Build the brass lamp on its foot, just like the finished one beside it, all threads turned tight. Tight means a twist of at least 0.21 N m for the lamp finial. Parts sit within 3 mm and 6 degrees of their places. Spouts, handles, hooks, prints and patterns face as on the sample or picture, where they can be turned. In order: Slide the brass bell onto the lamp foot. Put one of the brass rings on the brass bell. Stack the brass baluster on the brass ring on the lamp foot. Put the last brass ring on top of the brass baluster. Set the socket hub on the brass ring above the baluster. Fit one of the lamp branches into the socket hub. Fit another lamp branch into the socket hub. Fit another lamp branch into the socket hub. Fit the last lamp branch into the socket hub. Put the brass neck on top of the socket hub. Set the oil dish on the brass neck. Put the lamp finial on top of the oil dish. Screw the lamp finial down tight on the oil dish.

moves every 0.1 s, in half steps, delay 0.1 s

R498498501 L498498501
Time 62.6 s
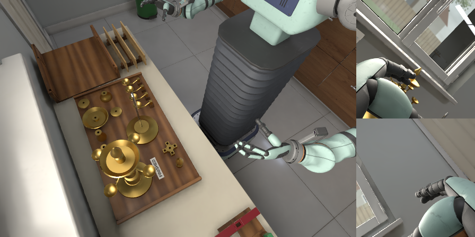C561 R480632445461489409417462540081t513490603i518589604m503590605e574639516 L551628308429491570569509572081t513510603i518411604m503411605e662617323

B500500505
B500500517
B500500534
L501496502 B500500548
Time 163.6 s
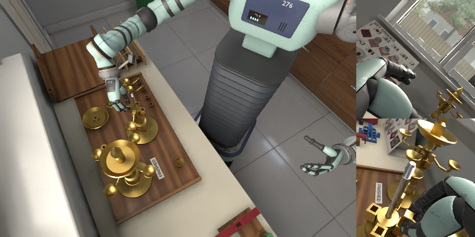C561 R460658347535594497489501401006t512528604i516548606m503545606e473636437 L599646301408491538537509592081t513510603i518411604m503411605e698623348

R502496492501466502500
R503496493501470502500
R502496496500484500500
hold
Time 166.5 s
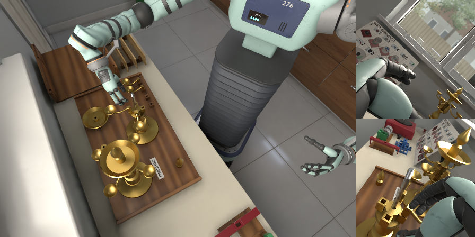C561 R457650357534594508520500402033t512517604i518562605m503563605e469629437 L599646301408491538537509592081t513510603i518411604m503411605e698623348

R496540591501486495500
R500550586502486496500
R504560581502486496500
R509566576502486496500
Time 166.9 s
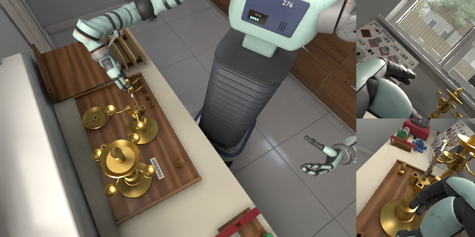C561 R456659377536593512530500405034t512517604i518563605m503563605e470633452 L599646301408491538537509592081t513510603i518411604m503411605e698623348

R511570568502486496500e523532535
R513576560502486496500e526536524
R515580552502486496500
R516580542502488496500
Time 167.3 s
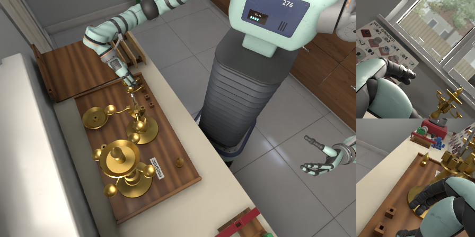C561 R458677394537591517541500409034t512517604i518563605m503563605e476642462 L599646301408491538537509592081t513510603i518411604m503411605e698623347

R514566527502492499500
R513546513
R509522507
R504506502
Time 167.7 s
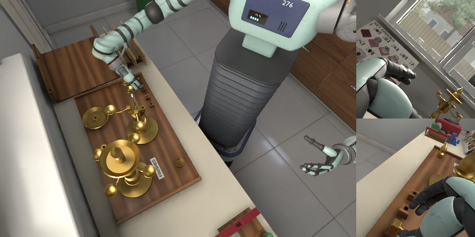C561 R461690399538591519546500411034t512517604i518563605m503563605e480646463 L599646301408491538537509592081t513510603i518411604m503411605e698623347

hold
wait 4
R500496500
hold
R501496502
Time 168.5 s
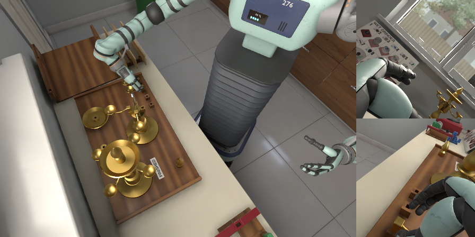C561 R461690398537591520546500411034t512517604i518563605m503563605e480646463 L599646301408491538537509592081t513510603i518411604m503411605e698623348

hold
hold
R504508502500498500500t501505500i500496500m500496500
R505518504
R507520503t500505500m500496500
